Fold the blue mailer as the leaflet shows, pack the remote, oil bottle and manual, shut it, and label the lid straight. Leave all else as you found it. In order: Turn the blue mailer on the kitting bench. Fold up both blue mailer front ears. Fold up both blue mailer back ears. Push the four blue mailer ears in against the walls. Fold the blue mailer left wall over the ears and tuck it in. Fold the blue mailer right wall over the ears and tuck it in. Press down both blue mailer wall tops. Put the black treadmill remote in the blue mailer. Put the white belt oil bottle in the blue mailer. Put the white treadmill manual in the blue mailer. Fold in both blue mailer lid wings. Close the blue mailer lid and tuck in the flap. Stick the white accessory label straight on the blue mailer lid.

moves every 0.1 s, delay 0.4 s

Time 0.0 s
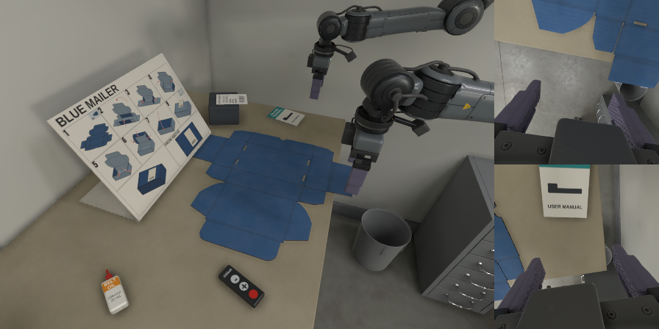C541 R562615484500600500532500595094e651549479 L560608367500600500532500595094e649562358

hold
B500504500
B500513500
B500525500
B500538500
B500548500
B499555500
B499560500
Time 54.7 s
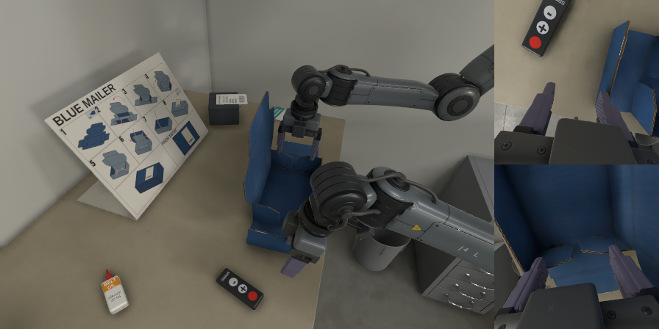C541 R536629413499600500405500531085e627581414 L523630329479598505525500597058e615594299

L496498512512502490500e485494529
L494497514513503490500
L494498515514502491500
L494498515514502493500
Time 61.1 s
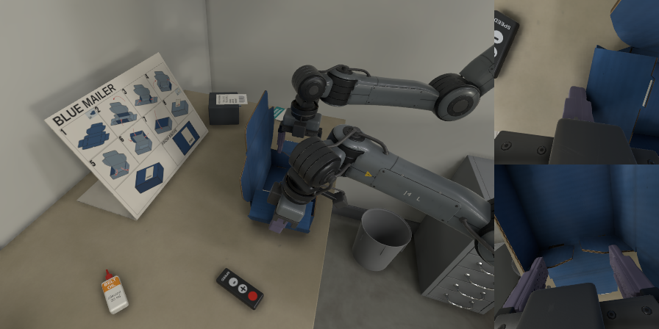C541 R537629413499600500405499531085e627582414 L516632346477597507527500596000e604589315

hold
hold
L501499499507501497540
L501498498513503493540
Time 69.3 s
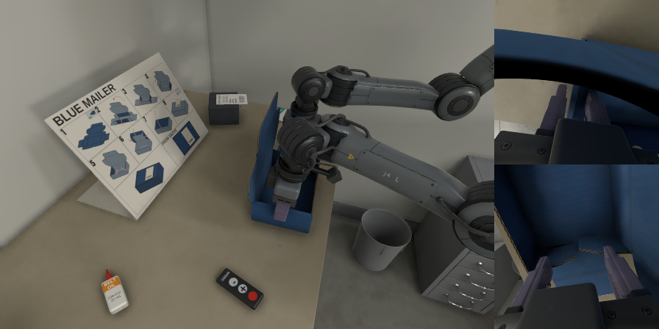C541 R537630413500600500405500531072e627581414 L522633361493600502527500596028e594583319

hold
hold
hold
hold
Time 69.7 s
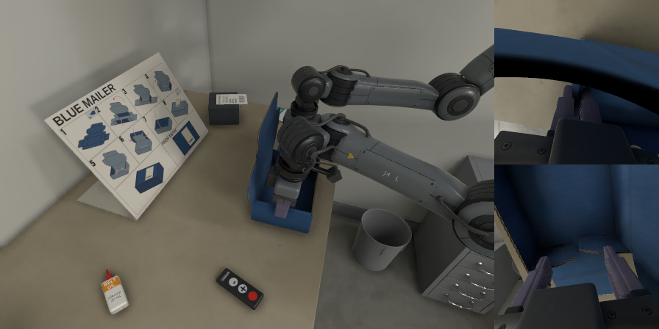C541 R537630413500600500405500531072e627581414 L522632361494600503527499596011e595583319

hold
hold
hold
hold
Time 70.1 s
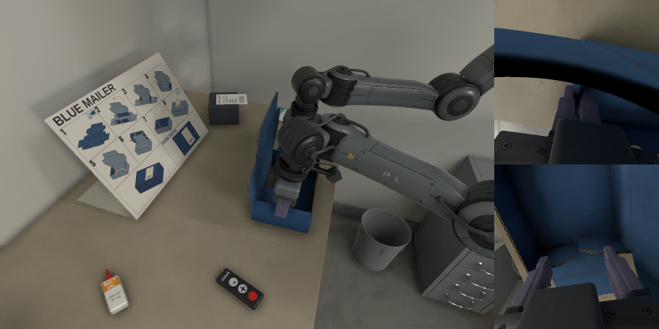C541 R537630413500600500405500531072e627581414 L522632361493600502527499596010e595583319

hold
hold
hold
hold
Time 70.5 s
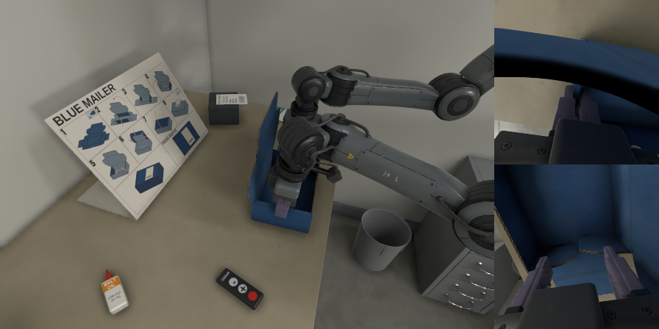C541 R537630413500600500405500531072e627581414 L522632361493600502527499596010e595583319

hold
hold
hold
hold
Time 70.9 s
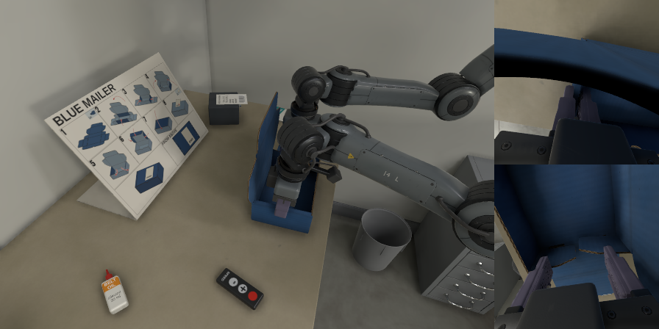C541 R537630413500600500405500531072e627581414 L522632361493600502527499596010e595583319

hold
hold
hold
hold
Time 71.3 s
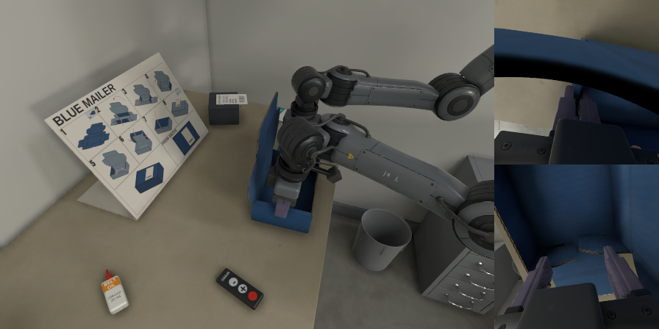C541 R537630413500600500405500531072e627581414 L521632361493600502527499596010e595583319

hold
hold
hold
hold
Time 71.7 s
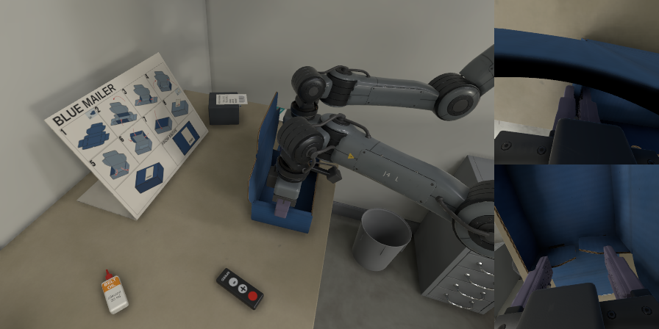C541 R537630413500600500405500531072e627581414 L521632361493600502527500596009e595583319

hold
hold
hold
hold
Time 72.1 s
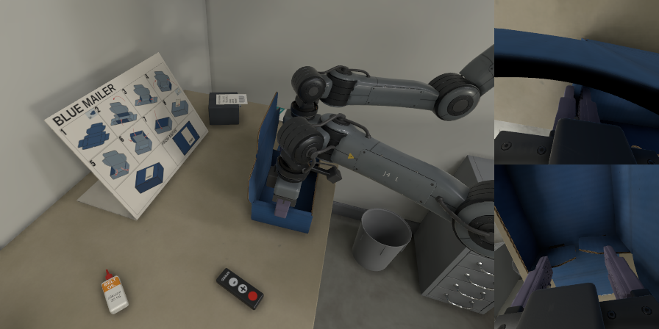C541 R537630413500600500405500531072e627581414 L521632361493600502527500596009e594583319

hold
hold
hold
hold
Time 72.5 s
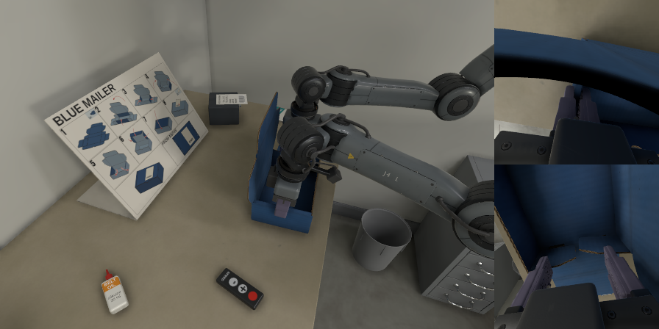C541 R537630413500600500405500531072e627581414 L521632361493600502527500596009e594583319

hold
hold
L500501498500500500518
hold
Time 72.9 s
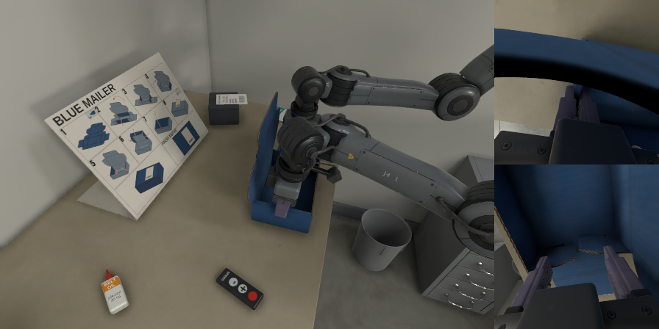C541 R537630413500600500405500531072e627581414 L521632361493600502527500596009e594583319

hold
hold
L501501499
hold
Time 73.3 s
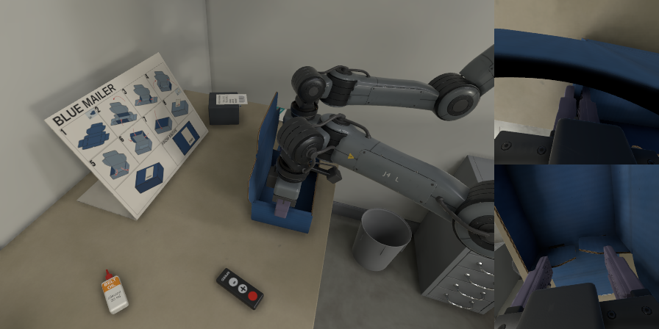C541 R537630413500600500405500531072e627581414 L521632361493600502527499596015e595583319

hold
L501507500498500500500
L502515501496500501500
L502519500496500501500
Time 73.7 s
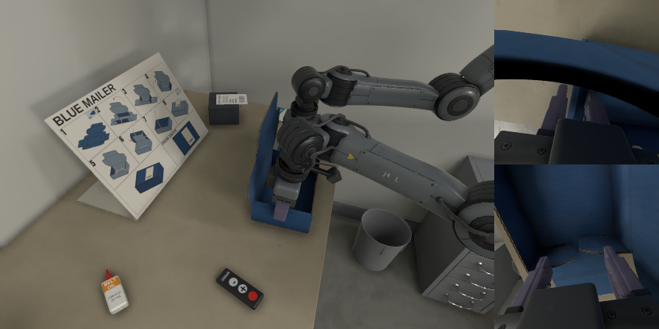C541 R537630413500600500405500531072e627581414 L521632361493600502527499596027e594583319

L501518499496500501500
L500515498495500502500
L500514498495500502500
L501510499497500501500
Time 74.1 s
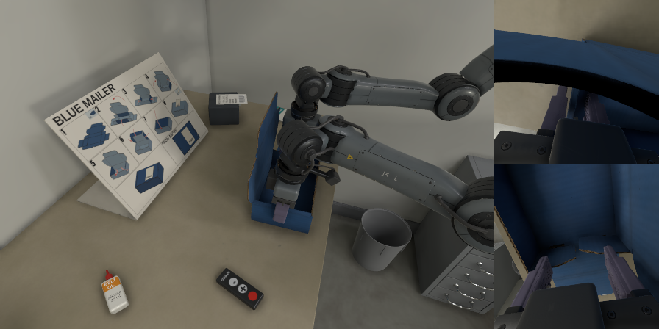C541 R537630413500600500405500531072e627581414 L522638361493600498527504596027e596583322

hold
hold
hold
L501501498499500500473
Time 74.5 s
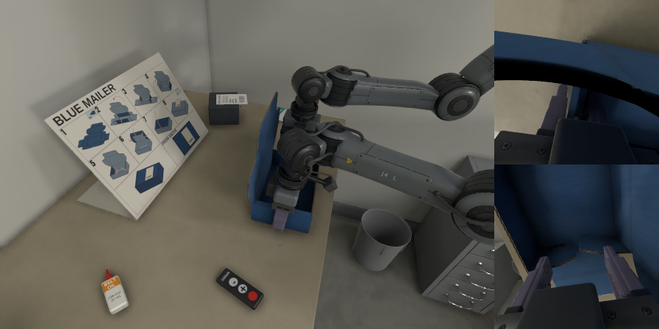C541 R537630413500600500405500531072e627581414 L521643361491599493527510596027e597583325

hold
hold
hold
hold
hold
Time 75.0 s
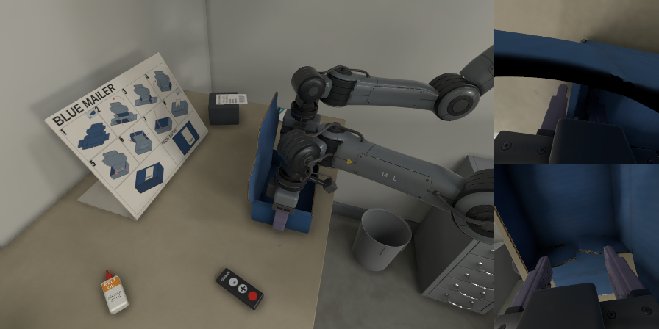C541 R537630413500600500405500531072e627581414 L521643361491599492527510596025e597583325

hold
hold
hold
hold
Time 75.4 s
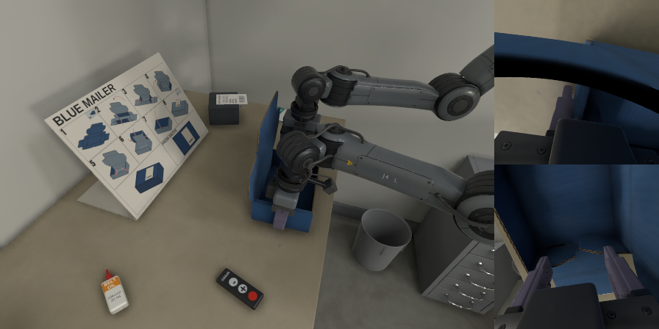C541 R537630413500600500405500531072e627581414 L521642360492600495527507596014e598583325

hold
hold
L501506501
L501509501
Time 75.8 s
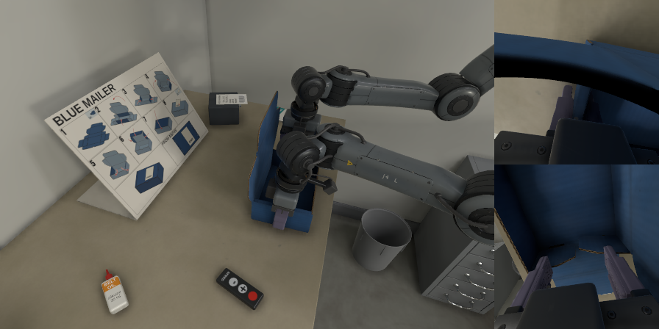C541 R537630413500600500405500531072e627581414 L521642360492600495527507596014e598583325

L501510501497499501500
L502512501
hold
L502512501
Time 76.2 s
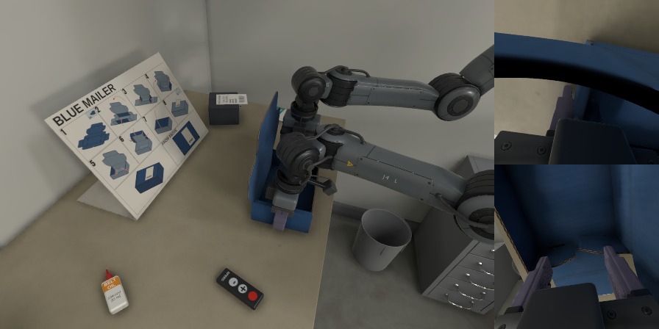C541 R537630413500600500405500531072e627581414 L521643360492600496527506596014e599583325

hold
hold
L501506501497500501514
L501501501498500501500
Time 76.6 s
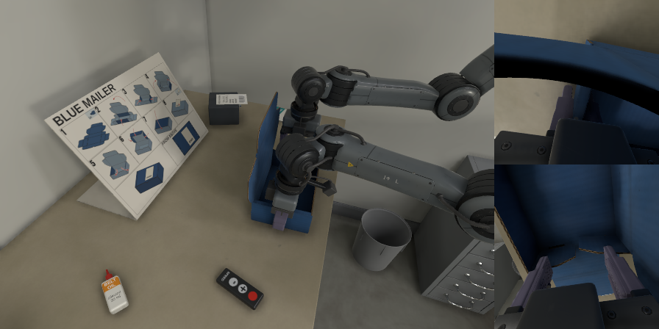C541 R537630413500600500405500531072e627581414 L521643360492600497527505596014e599583326

L501500501
L501499501
L501495501498500501500
L501488500500500500500
L500484499501500500500
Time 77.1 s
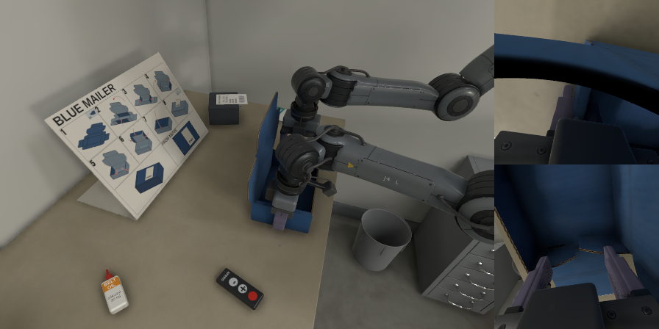C541 R537630413500600500405500531072e627582414 L521643360493600498527504596013e599584325

L500484498502500499500
L501485499502500499500
L500486499502500499500
L500491499
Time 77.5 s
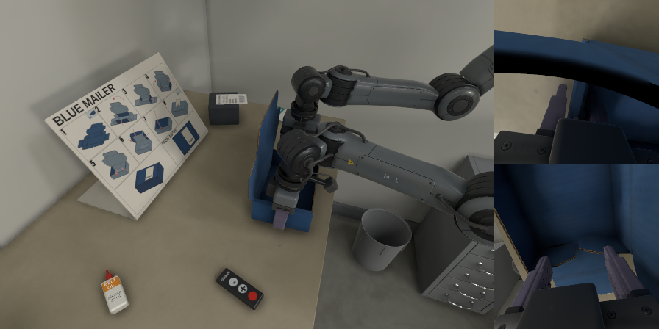C541 R537629413500600500405500531072e627581414 L521638361492600499527504596028e597583323

hold
L501500499500500500500
hold
hold
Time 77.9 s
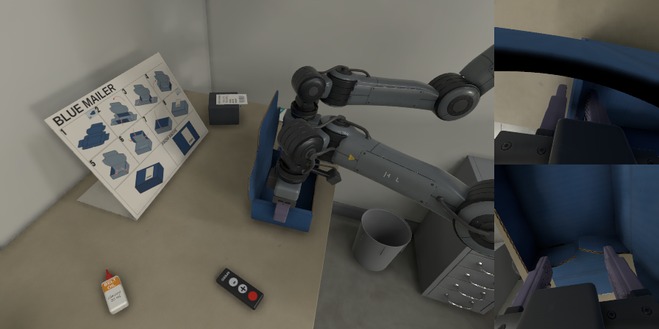C541 R537629413500600500405500531072e627581414 L522633361493600502527500596028e595583319

hold
L500502499499500500472
L500503499497500501500
hold
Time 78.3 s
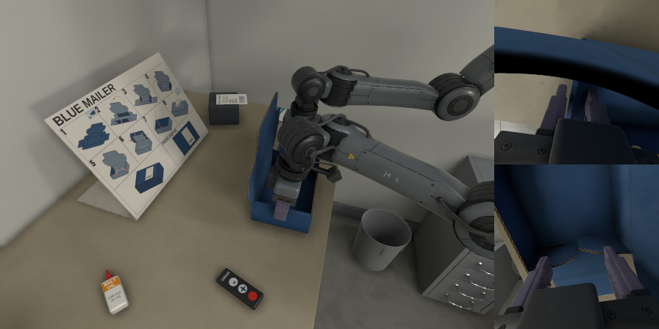C541 R537630413500600500405500531072e627581414 L521632361493600502527500596028e595583319

hold
hold
hold
hold
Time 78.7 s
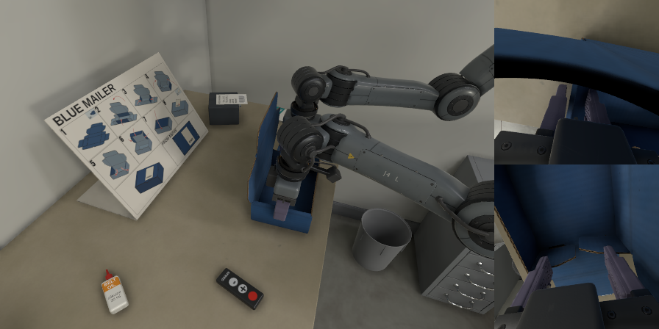C541 R537630413500600500405500531072e627581414 L521633361493600500527502596028e594583319

hold
hold
hold
L501504499499500500504
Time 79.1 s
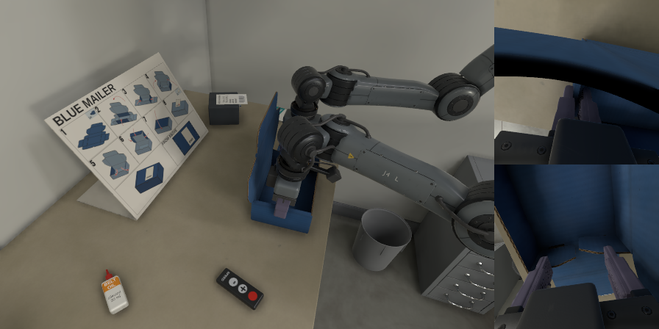C541 R537630413500600500405500531072e627581414 L521633361493600500527502596011e594583319

L501507499
L501510499
L501512499
L501515499
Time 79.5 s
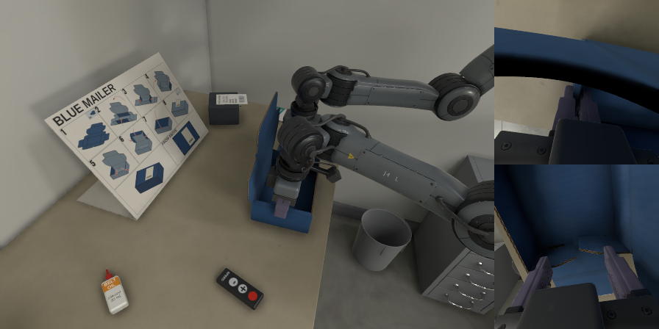C541 R537630413500600500405500531072e627581414 L521633361493600500527502596010e594583319

L501517499
L502518500
L503519500
hold
